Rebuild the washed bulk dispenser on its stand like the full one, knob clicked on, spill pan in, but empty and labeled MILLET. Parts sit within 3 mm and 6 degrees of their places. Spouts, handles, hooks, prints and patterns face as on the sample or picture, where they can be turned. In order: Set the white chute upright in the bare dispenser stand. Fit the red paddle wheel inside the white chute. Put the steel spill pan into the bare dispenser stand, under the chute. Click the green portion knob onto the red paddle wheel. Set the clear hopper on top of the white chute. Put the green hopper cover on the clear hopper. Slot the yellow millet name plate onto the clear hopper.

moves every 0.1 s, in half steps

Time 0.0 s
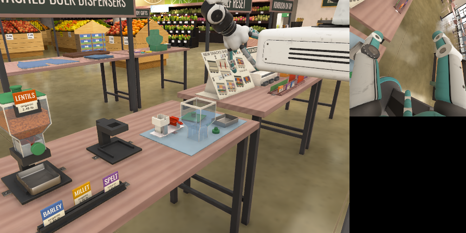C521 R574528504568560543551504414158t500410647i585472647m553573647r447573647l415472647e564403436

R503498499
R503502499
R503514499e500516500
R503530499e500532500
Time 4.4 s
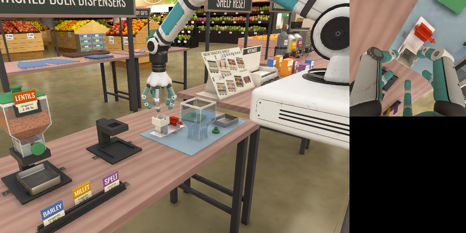C521 R482585509500600501550500414076t500454647i544486646m527537647r473537647l456486646e541460450

R501538498
R503528499
R502512501
R502502501
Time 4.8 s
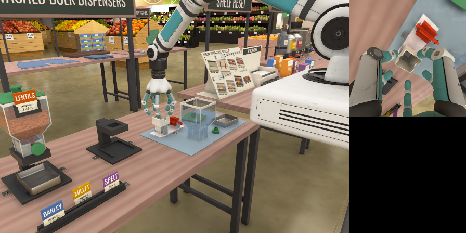C521 R482590508500600500550500414077t500454647i544486646m527538647r473538647l456486646e539464452

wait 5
R504496500
hold
hold
hold
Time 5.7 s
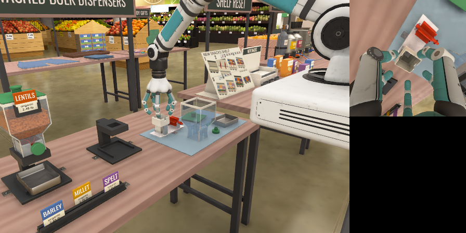C521 R482590509500600500550500414077t500454647i544486646m527538647r473538647l456486646e540464452

R503514499
R502530501499498502500
R502538501
R502534501
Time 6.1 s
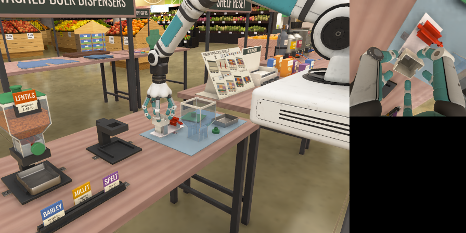C521 R482596509500600500551500414077t500454647i544486646m527538647r473538647l456486646e538468453

R503528499
R503518499
R503510499
hold
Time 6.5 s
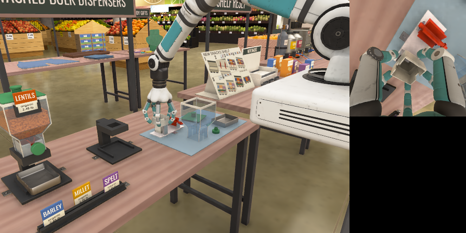C521 R482600509500600500551500414077t500454647i544486646m527538647r473538647l456486646e538471454

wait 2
Rt500504500i497501500m498497500r502497500l503501500
Rt500507500i494502500m496494500r504494500l506502500
Rt500510500i491503500m494492500r506492500l509503500
Rt500511500i490503500m493491500r507491500l510503500
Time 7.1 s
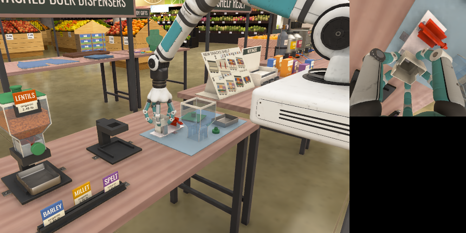C521 R482600509500600500551500414064t500461647i539487646m524533647r476533647l461487646e538471454

Rt500506500i496501500m497496500r503496500l504501500
Rt500499500i501500500m497496500r500500499l499500500
Rt500507497i491503497m495492497r506491496l509502497
Rt500515494i481506493m489485493r512483492l518505493
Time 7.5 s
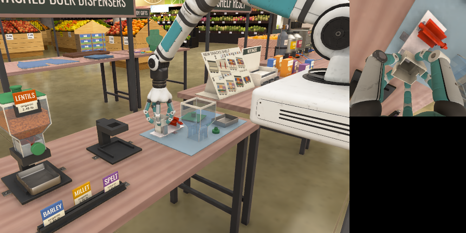C521 R482600509500600500551500414057t500463647i537488647m521528647r478530646l464489646e538471454

Rt500520491i475508489m486480488r516479489l525507489
Rt500519492r515481490l522507490
Ri475507489m487481489l521506491
Rl521505491
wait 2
R502472501
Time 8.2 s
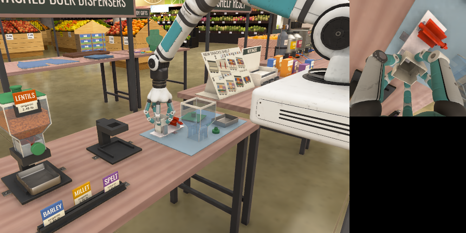C521 R482600509500600500551500414053t500465646i535489646m520528646r479528646l467490645e538471454

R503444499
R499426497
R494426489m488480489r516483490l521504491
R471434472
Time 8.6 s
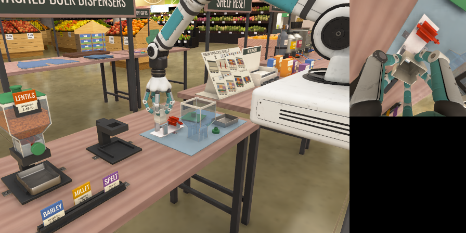C521 R481587508499600500551501414053t500465646i535489646m520528646r479528646l467490645e540462451

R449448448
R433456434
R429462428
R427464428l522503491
